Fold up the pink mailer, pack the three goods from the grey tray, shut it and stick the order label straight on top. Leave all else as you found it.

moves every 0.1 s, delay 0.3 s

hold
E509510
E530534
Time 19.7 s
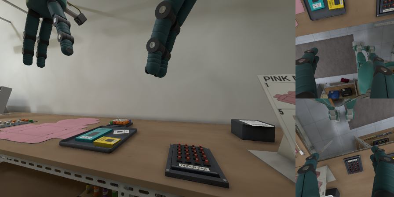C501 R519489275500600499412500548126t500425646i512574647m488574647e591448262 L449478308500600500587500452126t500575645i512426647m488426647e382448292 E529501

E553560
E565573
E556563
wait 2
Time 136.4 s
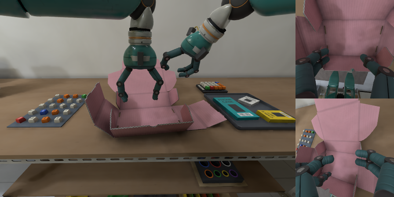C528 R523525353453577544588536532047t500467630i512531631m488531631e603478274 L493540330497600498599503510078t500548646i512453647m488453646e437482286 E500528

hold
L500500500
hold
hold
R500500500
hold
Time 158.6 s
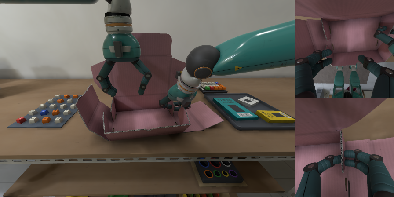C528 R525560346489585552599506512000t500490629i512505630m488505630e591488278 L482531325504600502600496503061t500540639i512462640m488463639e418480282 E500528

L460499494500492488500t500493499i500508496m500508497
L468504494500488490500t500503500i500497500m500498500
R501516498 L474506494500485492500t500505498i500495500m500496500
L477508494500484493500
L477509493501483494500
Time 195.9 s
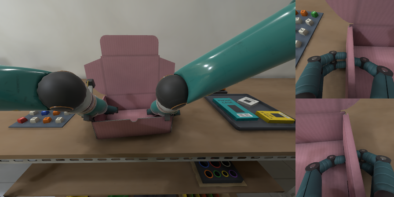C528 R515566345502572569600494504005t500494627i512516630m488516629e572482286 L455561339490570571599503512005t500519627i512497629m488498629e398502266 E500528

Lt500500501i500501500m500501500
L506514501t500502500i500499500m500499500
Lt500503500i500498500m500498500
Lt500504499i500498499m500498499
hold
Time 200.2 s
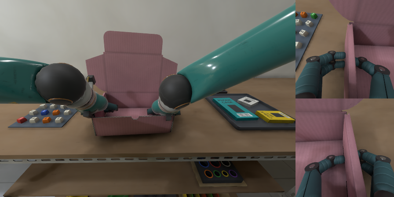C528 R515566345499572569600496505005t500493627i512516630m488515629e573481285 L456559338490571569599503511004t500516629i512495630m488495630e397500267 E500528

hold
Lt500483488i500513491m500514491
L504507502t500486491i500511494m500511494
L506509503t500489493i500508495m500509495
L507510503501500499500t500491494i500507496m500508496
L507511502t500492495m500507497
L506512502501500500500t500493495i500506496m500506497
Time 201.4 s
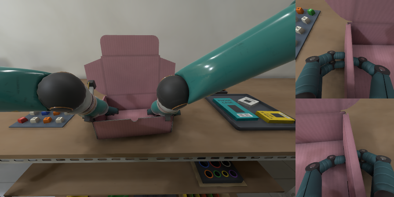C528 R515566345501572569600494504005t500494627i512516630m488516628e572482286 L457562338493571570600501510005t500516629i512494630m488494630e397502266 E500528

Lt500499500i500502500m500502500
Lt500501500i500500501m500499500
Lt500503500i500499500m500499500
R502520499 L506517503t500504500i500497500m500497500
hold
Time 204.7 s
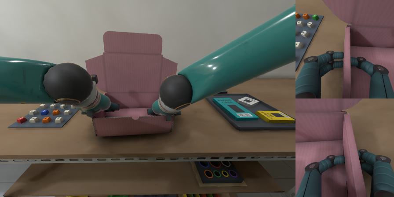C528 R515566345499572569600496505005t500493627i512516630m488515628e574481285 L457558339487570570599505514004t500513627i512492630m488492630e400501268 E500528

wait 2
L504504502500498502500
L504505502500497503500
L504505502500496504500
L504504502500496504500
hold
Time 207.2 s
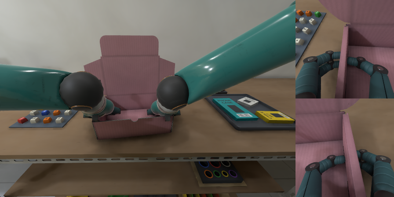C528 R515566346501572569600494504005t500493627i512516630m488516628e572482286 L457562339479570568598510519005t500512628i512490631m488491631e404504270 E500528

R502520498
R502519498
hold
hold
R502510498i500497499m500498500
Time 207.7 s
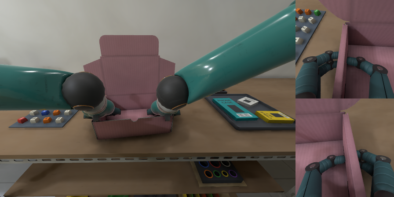C528 R515566346501572569600494504005t500493627i512516630m488516628e572482286 L457563339479571567597510520005t500511627i512489631m488490631e405504270 E500528

R502501498t500500499i500499500m500499500 L503514501t500499500i500506498m500505498
R502492499t500498500i500501500m500501500 L503507501502503499500i500502499m500502499
R501482500502497504500t500497500i500502500m500502500 L502499500503504498500t500501500i500499500m500499500
R501472494496496504500t500495500i500502499m500502499 L499491500504504497500t500502500i500498500m500498500
R502469484489496504500t500488502i500505499m500504499e518463496 L497485499502503497500t500503500i500497500m500497500
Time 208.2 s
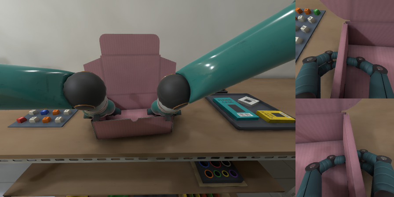C528 R515565344501572569600494504007t500493627i512518631m488518629e573481285 L458563338479571567597511520005t500511627i512489631m488489631e405504270 E500528

R504466474480496503500t500488502i500504499m500503500 L496481493496506494500t500504500i500496500m500496500
R507464469473497503500t500490502m500501501 L495478485489508491500t500510502i500491500m500490500
R512469476470501508500 L494472476482506492500t500511502
R516479487470506513500i500498500 L497467470475502494500t500509502
R520484494470509516500i500497500m500497500 L493472476472497491500t500505501
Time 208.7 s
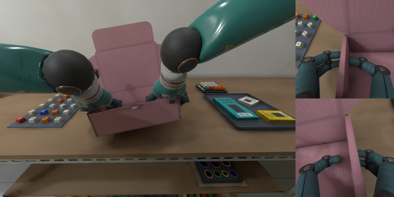C528 R516548336501583556600495505030t500481629i512527630m488529630e577466285 L459553336489574566599504513015t500518628i512485631m488486631e400499269 E500528

R524486497471511515500t500499500i500496500m500498500 L487480485472493487500t500501499i500499499
R531487497476514512500m500497500 L479487491472490485500t500495497
R543486496481517510500 L472490492473488484500t500498500i500504500m500504500
R551488493488520508500m500497500 L477490488479485484500t500495500i500502500m500503499
R564494494493524502500t500514495m500497500 L475492483483480489500t500487498i500503499m500504498
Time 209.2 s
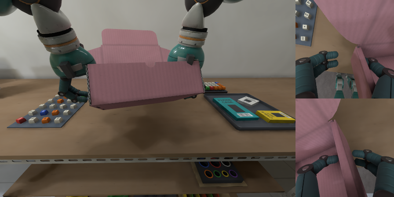C528 R522537329489599511598513487032t500477629i512524630m488529631e587457281 L459536324505596529598489517046t500541632i512478631m488478631e392484268 E500528

R572496495496527498500t500526492m500496500 L471496479487474493500t500473496i500503498m500503498
R500500500500500500500t500540490i500503501m500499500 L500500500500500500500t500468495
R492503503500497500500t500549488i500507501m500505500 L498502505502505501500
R493502504t500552483
Rt500542479i500504500
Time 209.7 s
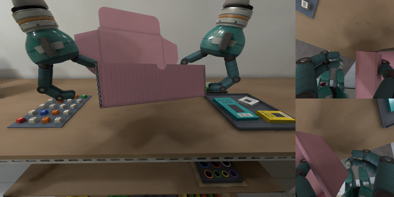C528 R539529325482598502590517460072t500434636i512522630m488524631e602454274 L455531317520598504587481545066t500565635i512482630m488482629e388482265 E500528

Rt500532481 Lt500475495
hold
Rt500527485
R516504503t500525486
Rt500524488
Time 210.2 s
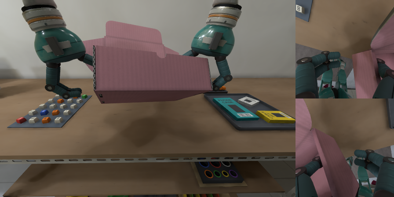C528 R533528325481598501592519465048t500464631i512529631m488529631e599455276 L459531318520598505590479539055t500554635i512483629m488483629e390482267 E500528

hold
Rt500524488
Rt500524488
hold
Rt500524489
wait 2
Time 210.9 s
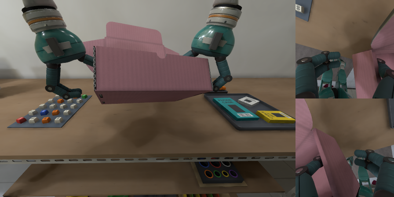C528 R533529325480598501591519464047t500465631i512529631m488529631e599455276 L459531318521598505590479539055t500555635i512483629m488483629e390482267 E500528

Rt500525488
hold
Rt500525487
hold
hold
hold
hold
Rt500525486
hold
hold
Rt500526486
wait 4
Rt500526485
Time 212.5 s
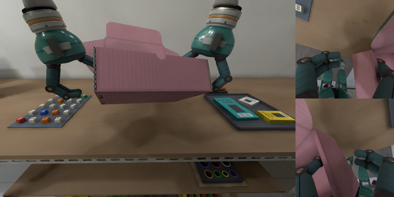C528 R533529325480598501591519464047t500464632i512529631m488529631e599455276 L459531318521598504590479539055t500555635i512483629m488483629e390482267 E500528

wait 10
R515502507504505499500 L484499507504498500500
R514503510508506499500 L483502514508499500500
R514507510509507499500 L482508517509500500500
R513512509510507499500 L481514518510501499500
R513516508511508499500 L481515519512501499500
R513516507512509499500e508499495 L481515518513501500500
R513517506513509499500 L482515518514501500500
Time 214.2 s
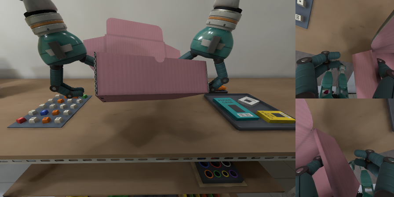C528 R532530327480597511590523464047t500465632i512529631m488529631e600455275 L458532322520597512591476534055t500555635i512483629m488483629e390483266 E500528

R512517506514509499500 L481515519514501500500
R512519505513509499500 L481515519514502500500
R512520505513509500500 L482515519514502500500
R512520504513509500500 L482515518514502499500
R513520504512508500500 L482515517513502499500
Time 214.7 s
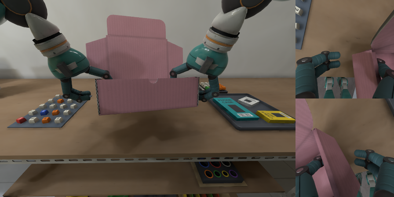C528 R531537331482592536587531462046t500466631i512529631m488529631e601456275 L456540332522592533593470520055t500555635i512483629m488483629e388488263 E500528

R513520504511508500500t500523487e504520499 L482514516512501500500
R513521504510508500500 L482514514511500500500
R513520504507507500500 L482515512508500499500
R514520504505506500500 L482516510505500499500
R515519505t500522488 L483515509503499500500
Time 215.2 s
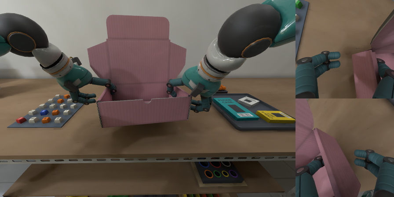C528 R529546333486581557584541464045t500467631i512529631m488529631e600465276 L455547341525582552595468505055t500554635i512483629m488483629e386494260 E500528

R515518504 L483515506
R516512503500504499500 L483510504
R516507501
hold
Rt500521489 L484501503
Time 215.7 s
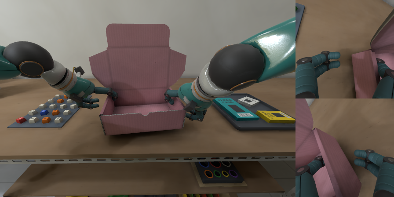C528 R528554335488576564582544464044t500468631i512529631m488529631e598474277 L455554345527577558595468499054t500554635i512483629m488483629e387500258 E500528

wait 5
Rt500520489
hold
hold
R516505501 L484503502
R516507501 L484505502
R516509501 L483506502
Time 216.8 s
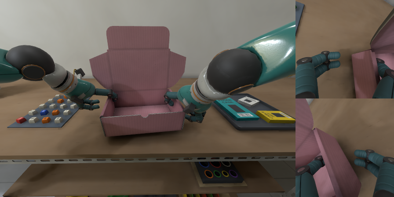C528 R528555335488575565583544464044t500468631i512529631m488529631e598475277 L455555345527576559595467499054t500554635i512483629m488483629e388500258 E500528

R516509501 L483506503
R516509501 L484506503
R516509501t500520490 L484506502
R516508501 L484506502
R516508501 L483506502
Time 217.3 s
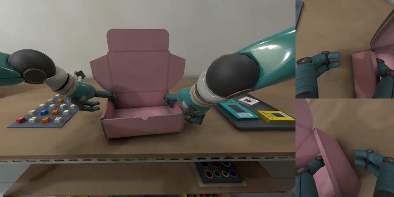C528 R528557335488575565583544464044t500468631i512529631m488529631e597476277 L455557345527576559595467499054t500554635i512483629m488483629e388501258 E500528

R516509501 L484506502
R516509501 L484506503
R516508501t500521489e505501497 L484506503
R516509501e505501497 L483506502
L483506502
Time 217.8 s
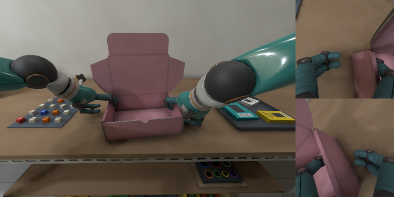C528 R528560335488575565583544464045t500467632i512529631m488529631e597479277 L455560345527576559595467499053t500553635i512483629m488483629e389503257 E500528

R500500500500500500500 L500500500500500500500
hold
hold
Rt500512493 Lt500485497
Rt500510494
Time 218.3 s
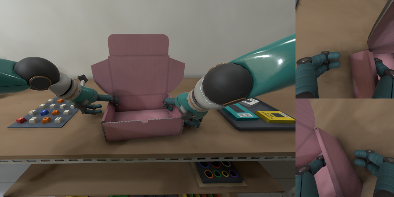C528 R526560335487575565583544466037t500475629i512529631m488529631e596479278 L457560345528576559594467498045t500545634i512483629m488483629e389504258 E500528

Rt500509494
Rt500508495
Rt500507495
Rt500507496
Rt500507496
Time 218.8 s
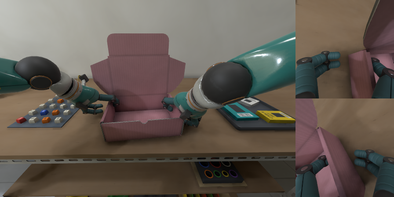C528 R526560335486575565583545466036t500475628i512529631m488529631e596479278 L457560345528576559594467498043t500543634i512483629m488483629e390504258 E500528

Rt500506497
hold
Rt500506497
R507498501t500502502i500506504m500506504 L493498502t500488497i500498501m500498501
R506493502501502500500t500501502 L496493503501499501500t500490497i500492502m500492502
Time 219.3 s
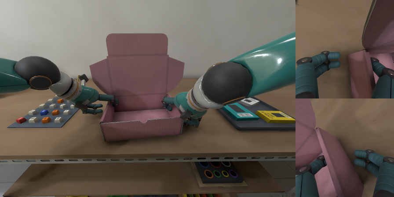C528 R526560335487575565583545466040t500472630i512529631m488529631e596479278 L457560345528576559594467498042t500542634i512483629m488483629e390504258 E500528

R504493502t500501501 L499492503t500493498i500486503m500486503
R503496501 L502495501t500495498i500486502m500486502
R501499500t500503499 L504498500t500495498i500491501
R500499500500500500500t500502499 L505499500500500499500
R499500500t500501499 L505499500t500496498
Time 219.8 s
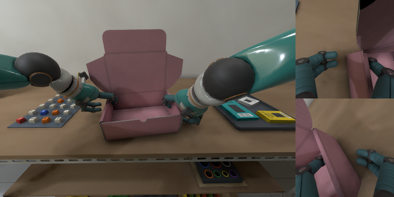C528 R527557336488574566582545465050t500467633i512534635m488535635e596478278 L457558346527575560595468498047t500538633i512474631m488474632e390503258 E500528

R499499500t500499499 L505498500t500497498
Rt500498500 L505499500t500497499
Rt500497501 L503500500t500499500
R499500500t500496501 Lt500501501
Rt500497501 Lt500502501
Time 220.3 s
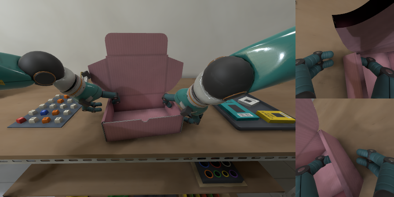C528 R527557336488574566583545465049t500469632i512534635m488535635e596478278 L460557346527575560594467498049t500533630i512468632m488467632e391504259 E500528

hold
hold
hold
R499490499 L502495488
R499478498 L505489477
R499470498e503478500 L506483474
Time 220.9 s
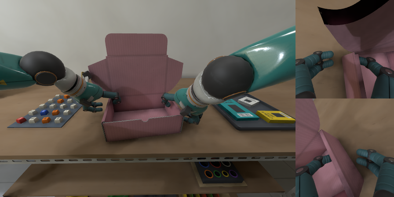C528 R526557336488574566582545465053t500464634i512534635m488535635e596477278 L460557346528575560594467498049t500534631i512467632m488467632e391504259 E500528

R500470497e503476499 L505480475
R502471498498499499500 L504474479
R505473498495497499500 L503469482499500500500
R507481498487491498500 L500472484494498500500
R509489499480486497500e505472494 L499477486489496500500
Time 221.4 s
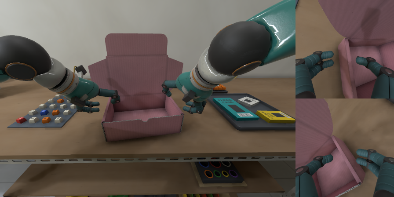C528 R526546335488574566582545465053t500464634i512534635m488535635e598469278 L463551335527575560594467498049t500534631i512467632m488467632e387502256 E500528

R509492501478484497500e503484496 L497483488482494500500
R510493501477484497500e499494500 L496490489476493500500
R510494500476483496500e493501504 L495491490472491500500
R510495499475482496500 L494492490471490500500i500501499m500501499
R516494496478489498500 L492493487472488499500t500491499i500509499m500509499
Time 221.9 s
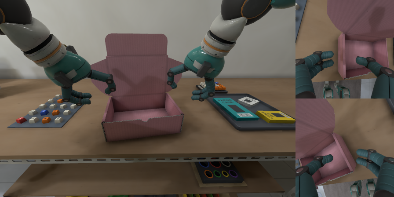C528 R530536334480590538591532473053t500464634i512534635m488535635e601456275 L462537326524586546594468512049t500534631i512467632m488467632e385494258 E500528

R526492492483502498500 L490495484475485498500t500488499i500512499m500512499
R539490488490515497500 L486495480482480498500i500512499
R548489486495524497500 L481496476489474498500t500495499i500506499
R552490485497528496500 L478498473493470498500i500504500m500505500
R553490485497530496500 L477499473494469498500
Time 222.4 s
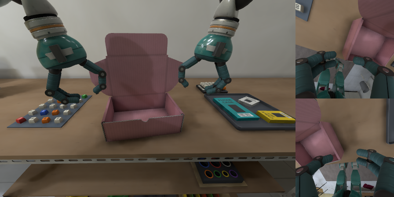C528 R540532331481598500595519476053t500464634i512534635m488535635e598458276 L458533317521598505586479547032t500525630i512476631m488475631e391488265 E500528

R553491485497530496500e528485472 L477500474494469498500t500499500i500502500m500503500
R553491485497530496500e524485472 L477499474494470498500i500501500m500501500e475488471
R552490485498530496500 L478499474494470498500t500499499i500502499m500502499
R552490485498529496500 L478499474493469498500t500498500i500501500m500501500
R552491486497529496500 L478499473493469498500t500498499i500502499m500502499
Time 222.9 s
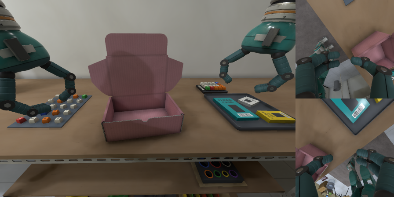C528 R568527323488599502570510429053t500464634i512534635m488535635e614450263 L446533303522597505546485587023t500522630i512481631m488482631e378486253 E500528

R553490486497530495500 L477499474494469498500t500500501i500500501m500499500
R553490486497530495500 L477499473494469498500t500499500i500499500m500499500
R552490486497529496500 L477499473493470498500
R539493489498522497500 L484499480495478498500
R517497495 L493500492498490499500
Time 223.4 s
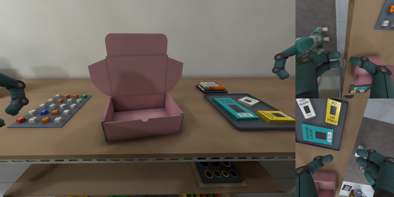C528 R597521315497600502522503402053t500464634i512534635m488535635e625446248 L434532289523597508490494599020t500520629i512483630m488483630e367477236 E500528

R503500500
hold
hold
hold
Lt500500501i500500501m500500501
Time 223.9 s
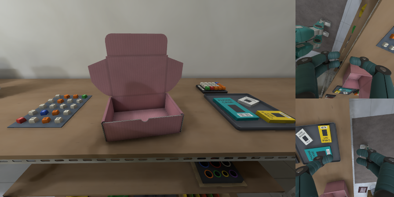C528 R610519312500600500497500400053t500464634i512534635m488535635e629445241 L429532282523597509464500593020t500519629i512482630m488482630e363468225 E500528

Lt500506507i500495505m500495505
Lt500523515i500475516m500475516
Lt500544517i500461517m500460517
Lt500546509i500456510m500456510
Lt500530502i500470502m500470502
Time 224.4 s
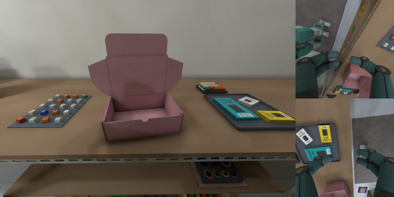C528 R610519312500600500497500400053t500464634i512534635m488535635e629445241 L429532282523597509465500594023t500520631i512481632m488481632e363468225 E500528

Lt500514498
Lt500507498i500491498m500491498
hold
Ri500501500
Rt500494505i500506505m500506505
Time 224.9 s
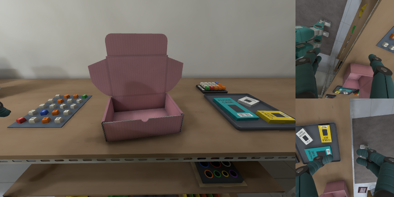C528 R610519312500600500497500400053t500464634i512534635m488535635e629445241 L429532282523597509465500594124t500572647i512431648m488431648e363468225 E500528

Rt500481511i500519511m500519511
Rt500473512i500530511m500530511
Rt500470507i500527507m500527507
Rt500481502i500521501m500521501
Rt500488499i500511500
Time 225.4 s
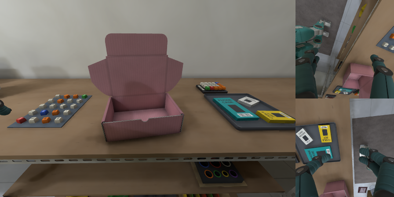C528 R610519312500600500497500400078t500452642i512547643m488548643e629445241 L429532282523597509465500594126t500575645i512426647m488426647e363468225 E500528

Ri500505500
Rm500501500
B501499500
B509495502
B522489506
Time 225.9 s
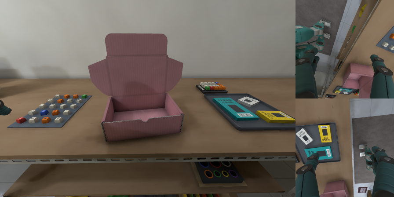C528 R610519312500600500497500400126t500425646i512575647m488574646e629445241 L429532282523597509465500594126t500575645i512426647m488426647e363468225 E500528

B536482510
L502501505 B545477512
B549475512
B547476511
B539480510
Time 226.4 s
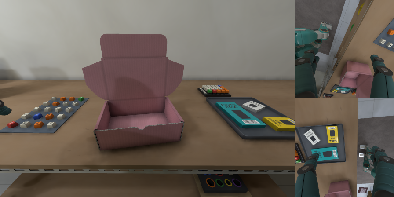C528 R610519312500600500497500400126t500425645i512574647m488574646e628445239 L429532282523597509465500594126t500575645i512426647m488426647e362468223 E500528

B527486508
B513494504
L498499496500500500500
L498499496
hold
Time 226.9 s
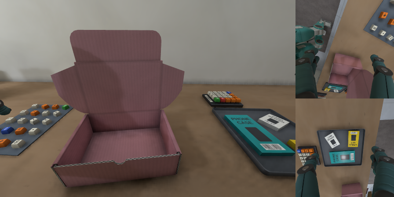C528 R610519312500600499497499400126t500425645i512574647m488574646e628445240 L428532282523597508465500594126t500575645i512426647m488426647e362468223 E500528

hold
hold
hold
hold
hold
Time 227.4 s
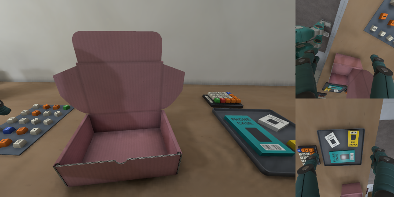C528 R610519312500600500497500400126t500425645i512574647m488574646e629445241 L429532282523597508465500594126t500575645i512426647m488426647e363468225 E500528

hold
R496498501501493500500t500503500i500497500m500497500
R491501502501485500500t500511500i500489500m500488500
R489506503501482500500t500512500i500489500m500488500
R490510503500482500500t500511500i500490500m500490500
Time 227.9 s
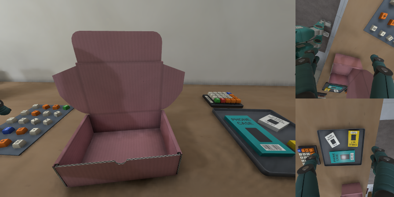C528 R610519312500600500498500400126t500425645i512574647m488574646e629445241 L429532282523597508465500594126t500575645i512426647m488426647e363468225 E500528

R491510503500483500500t500500501i500501500m500500501
R490510503500483500500t500497500i500499500m500498500
R489510502500482500500t500499499i500497499
R490510502500482500500t500503499i500497499
R490510502500483500500i500501500m500501500
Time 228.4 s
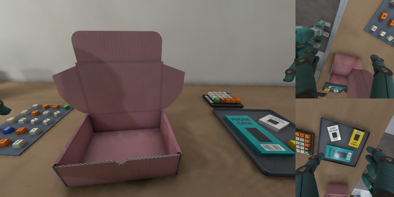C528 R605523313500600501530501405109t500436646i512563647m488562647e628447244 L429532282523597508465500594126t500575645i512426647m488426647e363468225 E500528

R490510503500483500500t500505501i500498501m500497501
R490510503500482500500t500502500i500499500m500499500
R490510503500482500500t500502500i500497500m500498500
R490510502500483500500t500505500i500494500m500495500
R490510502500483500500t500499500i500501500m500501500e495501508
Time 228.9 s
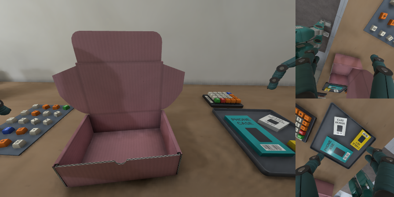C528 R599528315500600501560501420103t500440646i512560647m488559647e627449247 L429532282523597508465500594126t500575645i512426647m488426647e363468225 E500528

R490510503500482499500i500501500
R490510503500482499500
R490510502500483500500m500501499
R490510502500483500500
R490510503500483500500
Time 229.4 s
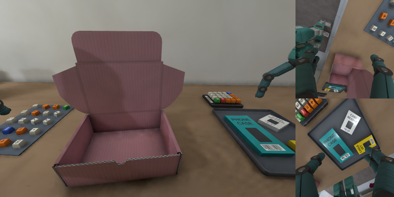C528 R594534316500600502583500444101t500440646i512558647m488558647e625451251 L429532282523597508465500594126t500575645i512426647m488426647e363468225 E500528

R490510503499482500500
R490510503499482500500
R490510503500483500500
R490510503501483500500
R490509502500484500500
